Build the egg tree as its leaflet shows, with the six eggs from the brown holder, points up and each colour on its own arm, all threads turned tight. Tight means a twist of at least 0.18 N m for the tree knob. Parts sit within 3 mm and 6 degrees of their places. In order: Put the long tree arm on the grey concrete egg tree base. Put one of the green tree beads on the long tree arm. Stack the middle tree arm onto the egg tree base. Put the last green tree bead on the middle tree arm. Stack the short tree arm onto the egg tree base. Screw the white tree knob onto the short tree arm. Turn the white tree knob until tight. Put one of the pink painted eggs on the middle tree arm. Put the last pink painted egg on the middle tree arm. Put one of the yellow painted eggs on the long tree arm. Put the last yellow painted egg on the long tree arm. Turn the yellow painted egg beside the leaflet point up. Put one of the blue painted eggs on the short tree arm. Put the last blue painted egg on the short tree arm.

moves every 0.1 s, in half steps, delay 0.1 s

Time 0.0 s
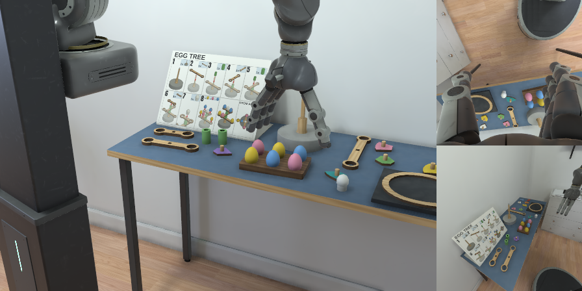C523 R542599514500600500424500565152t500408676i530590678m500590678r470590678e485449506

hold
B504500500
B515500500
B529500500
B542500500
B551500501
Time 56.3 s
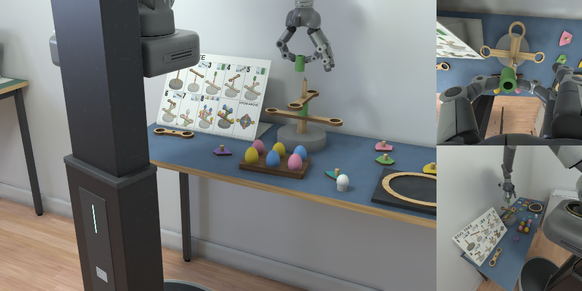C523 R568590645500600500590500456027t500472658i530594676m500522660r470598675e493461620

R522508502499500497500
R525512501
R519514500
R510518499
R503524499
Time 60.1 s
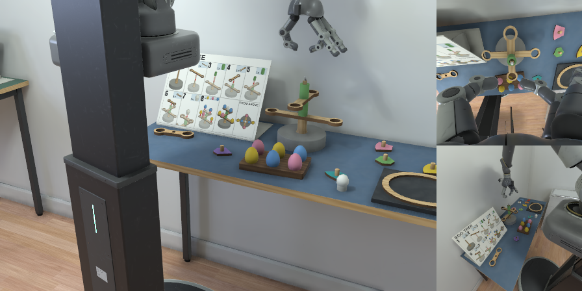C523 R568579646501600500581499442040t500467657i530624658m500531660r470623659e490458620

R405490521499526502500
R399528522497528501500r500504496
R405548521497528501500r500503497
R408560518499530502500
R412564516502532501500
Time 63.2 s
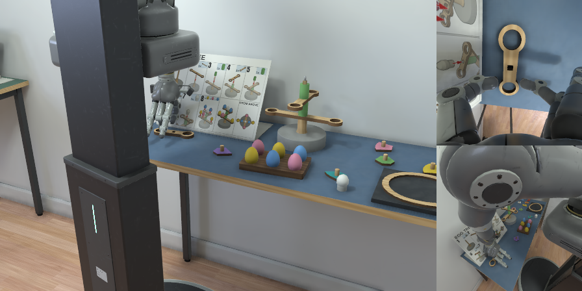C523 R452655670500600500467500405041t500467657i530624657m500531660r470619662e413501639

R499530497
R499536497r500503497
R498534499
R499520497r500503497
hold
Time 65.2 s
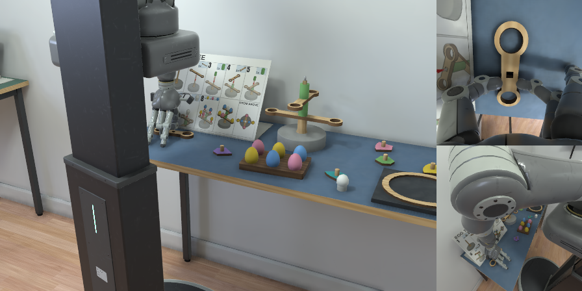C523 R452663669499600498467498406024t500475657i530612666m500523659r470613667e414507641

R520440498i500492505
R541424490503502499500i500492505
R562424484500504500500i500491504e526438493
R573428482e531446496
R575432481500502500500i500495502
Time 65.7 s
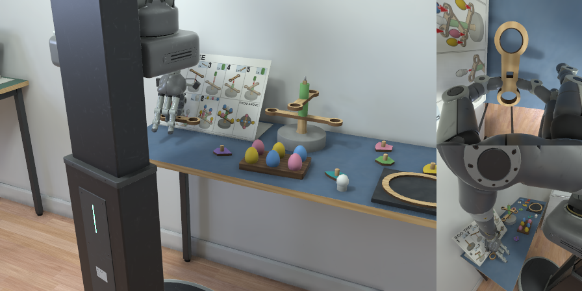C523 R460647668500600500466500406024t500475657i530600674m500523659r470606672e417493639

R577434482500504500500
R578436480498506499500
R578436480
R580438482500504500500
R583440481500506500500
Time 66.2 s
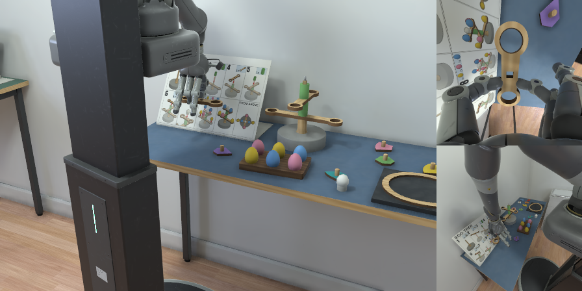C523 R481628663500600500463500407024t500475657i530595676m500523659r470606672e429479637

R584442479
R584444479498504499500
R586448479498506499500
R588450480500506500500
R591454479500504500500
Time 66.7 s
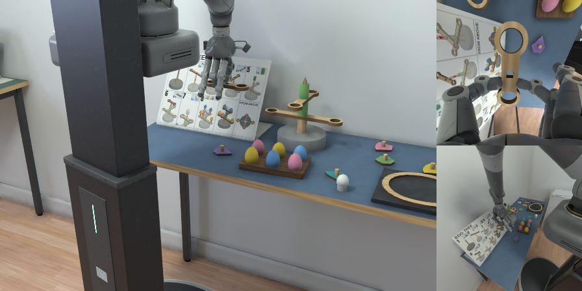C523 R504612657500600500459500409024t500475657i530595676m500523659r470606672e442470635

R592458477500504500500
R594462478500504500500
R594466478498504499500
R596470478498504499500
R596472478500504500500
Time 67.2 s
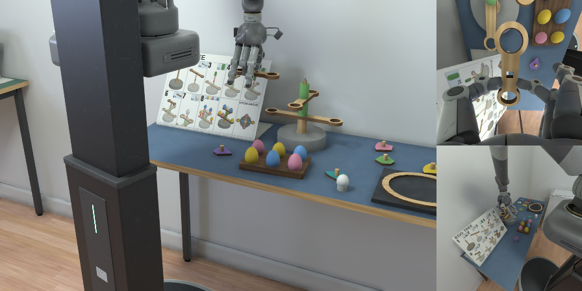C523 R530601651500600500455500411024t500475657i530595676m500523659r470606672e458466634

R596474478500504500500
R592480477500504500500
R581488480
R566494485501502498500
R539506491
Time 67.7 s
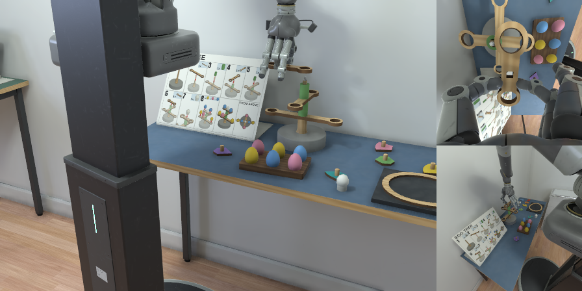C523 R555595644499600500452499412024t500475657i530595676m500523659r470606672e476469634

R514516497
R501514498
R500504500
hold
hold
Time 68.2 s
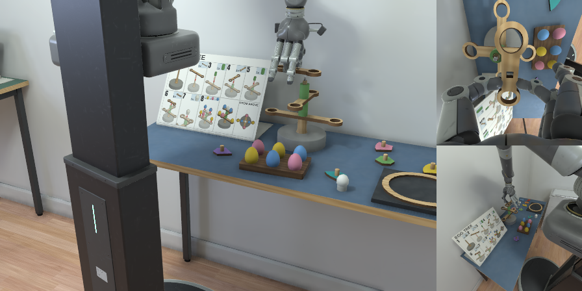C523 R561597643500600500452500412024t500475657i530595676m500523659r470606672e480472634

hold
R518504513
R533508523499502497500
R537512523498502496500
R529514518
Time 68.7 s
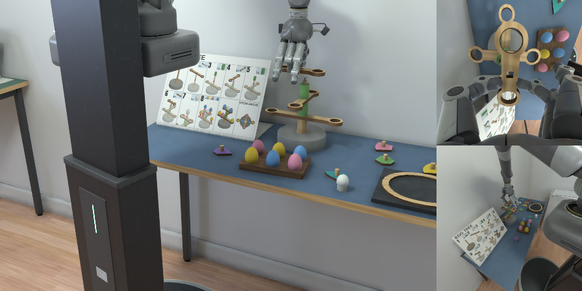C523 R565599646501600500451500413024t500475657i530595676m500523659r470606672e482474636

R515518510501500498500
R505522503
R500526500
R498526499
R500522500
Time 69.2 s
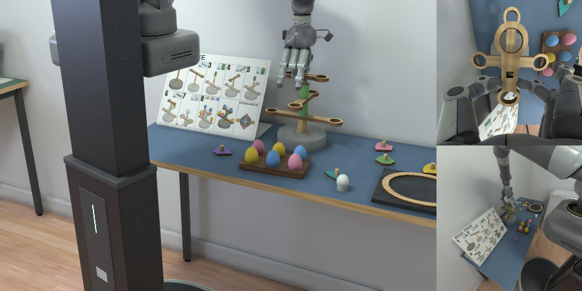C523 R568604648502600499451501413024t500475657i530595676m500523659r470606672e485480638

R500516500
R500514500
R500514500
R498508499500494500500
R498502499500488500500
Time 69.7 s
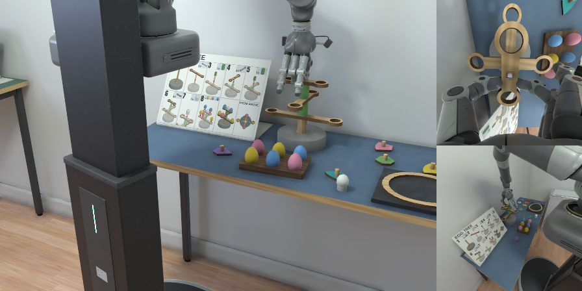C523 R568609648502600500451501413024t500476657i530595676m500523659r470606672e487483639

R499500497500486500500
R499500497500488500500
R500500500501492498500
R500500500
hold
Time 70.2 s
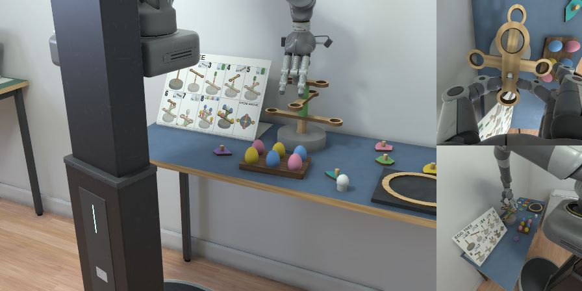C523 R568609648503600500460501408024t500476657i530595676m500523659r470606672e487481638

hold
Rt500504498m500493497r500501499
Rt500499500m500499500r500501500
Rt500498500m500501500r500501500
Rt500497500m500502500
Rt500496500m500503500
Rt500493500i500508496m500506500r500505497
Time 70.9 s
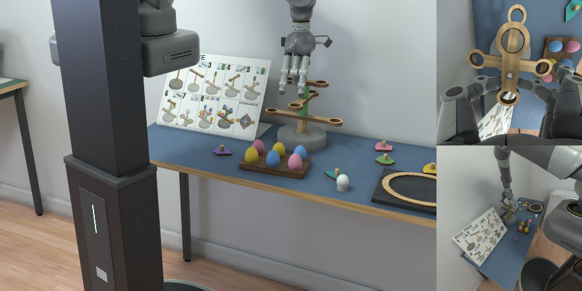C523 R568609648503600500460501408028t500473657i530595676m500525660r470606672e487481638

Ri500519490r500512491
Ri500520488r500509494
Ri500518488r500512490
R500492500499498502500t500497500i500512490m500503500r500510492
R499474497499496502500t500498501i500509493r500508493
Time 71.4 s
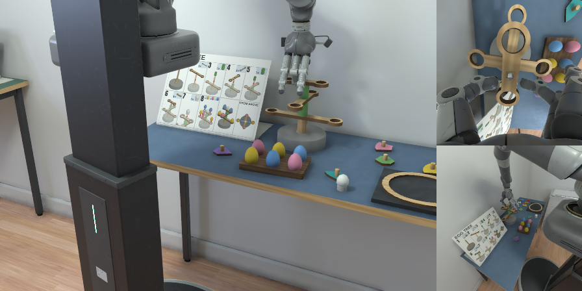C523 R568609648503600500460501408040t500467657i530615664m500531660r470616665e487481638

R503452488500486500500r500505496
R508436465500468500500
R515442439500452500500r500503497
R521468421499444502500r500502498
R521494417499442502500
